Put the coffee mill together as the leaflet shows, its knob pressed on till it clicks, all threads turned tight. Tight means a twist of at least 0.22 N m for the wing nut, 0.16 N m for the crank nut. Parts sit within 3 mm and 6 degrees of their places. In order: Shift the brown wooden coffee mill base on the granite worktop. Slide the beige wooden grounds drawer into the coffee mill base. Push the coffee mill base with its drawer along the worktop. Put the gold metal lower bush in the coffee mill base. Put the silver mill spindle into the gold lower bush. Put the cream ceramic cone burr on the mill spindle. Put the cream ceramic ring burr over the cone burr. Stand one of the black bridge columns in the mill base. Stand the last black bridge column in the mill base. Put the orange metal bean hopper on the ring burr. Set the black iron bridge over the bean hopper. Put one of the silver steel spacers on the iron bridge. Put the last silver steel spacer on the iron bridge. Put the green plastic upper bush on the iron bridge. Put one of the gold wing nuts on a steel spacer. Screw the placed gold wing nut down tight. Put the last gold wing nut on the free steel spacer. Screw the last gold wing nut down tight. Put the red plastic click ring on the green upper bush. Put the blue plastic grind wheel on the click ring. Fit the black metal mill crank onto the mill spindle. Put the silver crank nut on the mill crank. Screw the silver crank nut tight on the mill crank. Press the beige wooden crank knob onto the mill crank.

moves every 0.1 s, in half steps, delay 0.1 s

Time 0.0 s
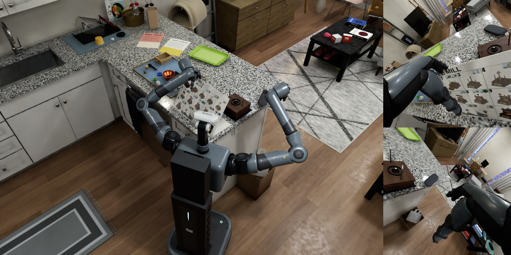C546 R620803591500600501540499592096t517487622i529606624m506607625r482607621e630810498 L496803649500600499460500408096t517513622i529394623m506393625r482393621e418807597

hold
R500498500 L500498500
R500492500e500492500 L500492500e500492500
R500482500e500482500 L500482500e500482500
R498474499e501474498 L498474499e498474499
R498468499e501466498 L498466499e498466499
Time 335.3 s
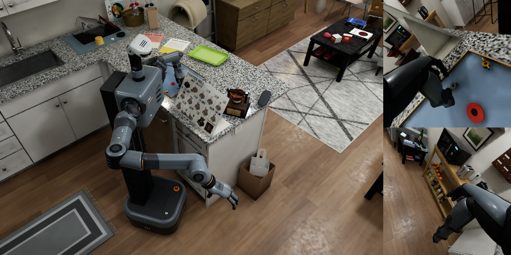C546 R525795425501600500597499476096t516487622i529606623m506607624r482607621e412747448 L464865724500600500456500590018t517477608i526430609m506456575r487460566e406791682

L500532500
L500526500
L500514500
hold
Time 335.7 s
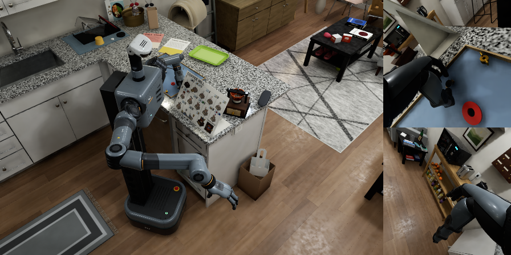C546 R525795425501600500597499476096t516487622i529606623m506607624r482607621e412747448 L464871724500600500456500590018t517477608i526430609m506456575r487460566e408794681

L500500500
Lt500497500i500503499
Lt500495500i499506499
hold
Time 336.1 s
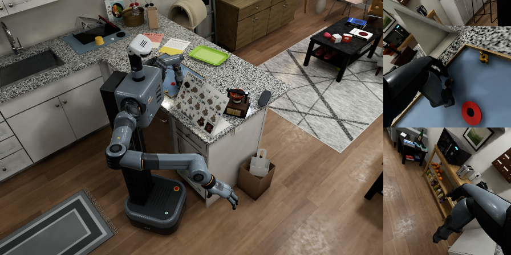C546 R525795425501600500597499476096t516487622i529606623m506607624r482607621e412747448 L464871724500600500456500590016t517476608i526432609m506456575r487460566e408794681

Lt500497500i499505500
Lt500498500i499504500
Li500504500
Lt500498500i500505500
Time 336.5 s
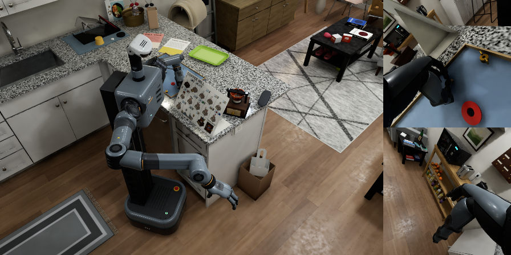C546 R525795425501600500597499476096t516487622i529606623m506607624r482607621e412747448 L464871724500600500456500590008t517472608i525438609m506456575r487460566e408794681

Lt500497500i500505500
Lt500496500i500502500
Lt500499499i500501499
Lt501497498i500503498m500500497r500500498
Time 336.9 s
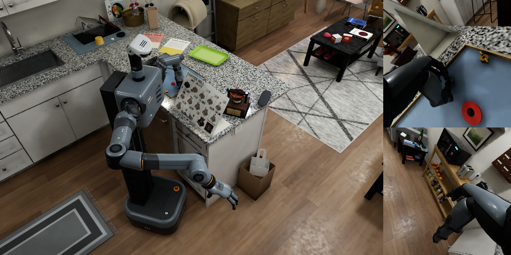C546 R525795425501600500597499476096t516487622i529606623m506607624r482607621e412747448 L464871724500600500456499590005t517470608i525441609m506456575r487460566e408794681

Lr500500497
Lt501496499i500505498m500500497
Lm500500497r500500497
Lm500500497r500500497
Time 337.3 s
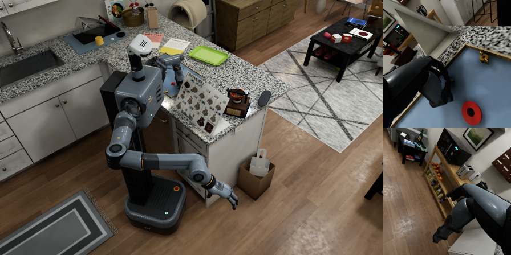C546 R525795425501600500597499476096t516487622i529606623m506607624r482607621e412747448 L464871724500600500456499590005t517470607i525441609m506456571r487460564e408794681

Lm500500497r500500497
hold
L500500500m500500497r500499498
L500486500
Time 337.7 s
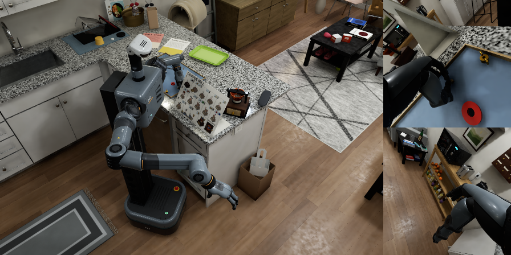C546 R525795425501600500597499476096t516487622i529606623m506607624r482607621e412747448 L464871724500600500456499590005t517470608i525442609m506456568r487460560e408794681

L503470500
L516458490500502500500m500499499r500499499
L533450478500504500500e492480507
L552448467500506500500
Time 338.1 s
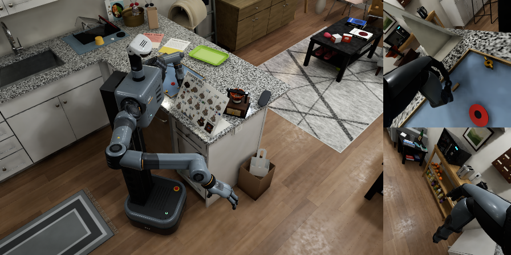C546 R525795425501600500597499476096t516487622i529606623m506607624r482607621e412747448 L467864722500600501457499590005t517471608i525442609m506456566r487459559e406792681

L570450458498508499500
L579452453498508499500
L582456453500508500500
L582460453500508500500
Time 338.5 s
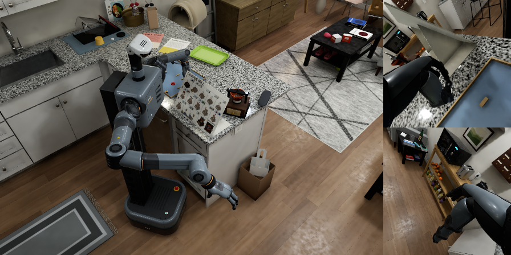C546 R525795425501600500597499476096t516487622i529606623m506607624r482607621e412747448 L482853713500600500462500592006t517471608i525442609m506455565r487458558e408790684

L580462452498506499500
L580462449498506499500
L581464450500508500500e549496522
L581466450500506500500e554494523
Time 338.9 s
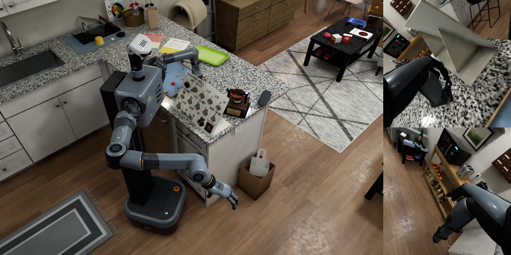C546 R525795425501600500597499476096t516487622i529606623m506607624r482607621e412747448 L500845702500600500467500594006t517471608i525442609m506455565r487458558e416790687

L583466451498506499500
L583466451498508499500
L581468450500508500500
L583470449500506500500
